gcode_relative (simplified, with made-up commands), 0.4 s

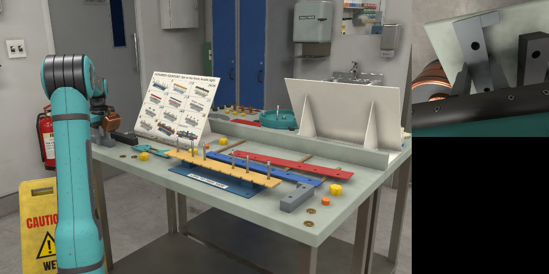R 637 440 16, 0 0 -100, 98 -20 0, 30. Base. Camera -461 -635 477, 85 44 -30, 46 -89 -3

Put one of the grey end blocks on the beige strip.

G91 G1 X-1.5 Y-5.8 Z44.6 A-0.1 B0.1 C1.6 S0.2
